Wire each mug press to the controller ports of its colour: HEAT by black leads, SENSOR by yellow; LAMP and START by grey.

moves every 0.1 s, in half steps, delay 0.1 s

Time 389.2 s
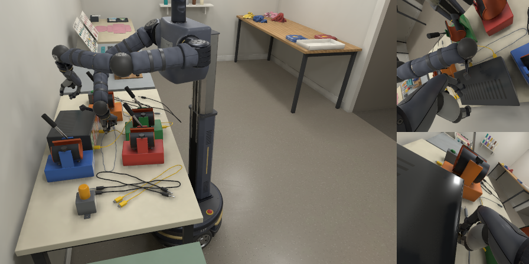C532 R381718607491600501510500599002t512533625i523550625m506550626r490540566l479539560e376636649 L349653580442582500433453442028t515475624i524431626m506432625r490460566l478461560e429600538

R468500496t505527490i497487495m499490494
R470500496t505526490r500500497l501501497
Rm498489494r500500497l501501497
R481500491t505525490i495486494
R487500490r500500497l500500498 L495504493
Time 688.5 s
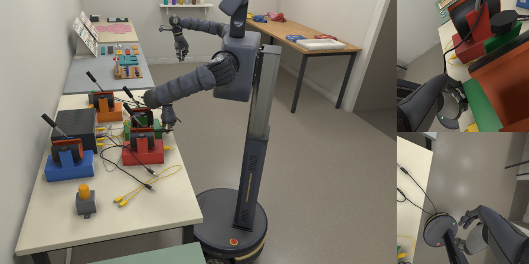C532 R477645711507574433533562571028t515525624i524568626m506568625r490540566l478539560e544605734 L461718612484597516467480592009t510466624i526443625m502441625r489457556l478458551e456644556

L496502502t500502500i500497500m501497500
L501502502t500503500i500496500m501496500
L511502504500496500500t503508500i500492500m501492500r500502504l500502503
L525502507501492497500t504506500i499492500m501494500r500501504l501503505
L537500510502488495500t504503500i499495500m500498500r500502507l501502506
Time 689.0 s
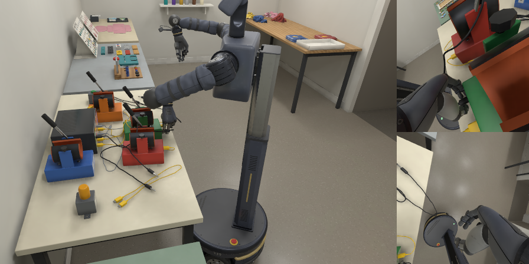C532 R476645711507574433533562571028t515525624i524568626m506568625r490540566l478539560e544605734 L461718613483597515467480592020t511471624i525437625m507435625r490458557l478458551e456644557

L544500511502484495500t502494500i499505500m500505500r500501507l501501506
L537500510502480495500t501495501i499505500
L525502507502482495500t501495501i499506500m500505500
L510500502501488497500t500496500i500506500m499506500
L502500499t500495500m499505500
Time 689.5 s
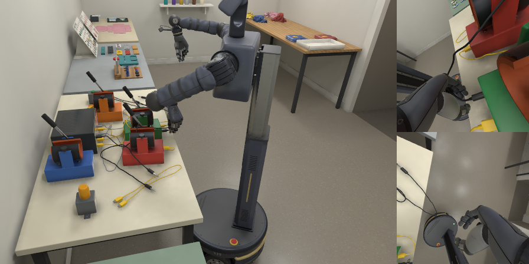C532 R476645711507574433533562571028t515525624i524568626m506568625r490540566l478539560e544605734 L470718616486598515452480585016t515469625i523438626m507438625r490460566l479461559e459648557

L499500498t500494500i500506500m500506500
L497500499t500495500i500506500m500506500
Lt500494500i500506500m500506500
L495500498t500493499i500507499m500507499
L490500498t500493499i500507499m500507499
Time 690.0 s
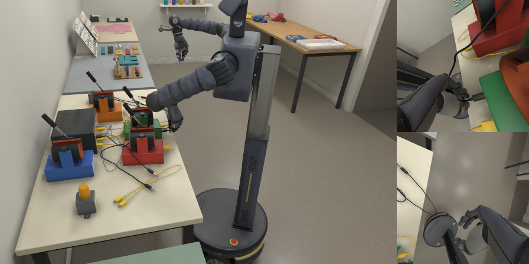C532 R476645711507574433533562571028t515525624i524568626m506568625r490540566l478539560e544605734 L470718615486598515451480585004t515464625i524446626m506444626r490460566l479461559e459648557

L487502495t500496499m500508499
L482502495t501490497i498504498m499505497
L476502495t503480494i497508497m499509495r500500498l500500498
L473502494t504471489i496512495m498512493r500500497l501500497
L470502491t505471489i496514495m498513493
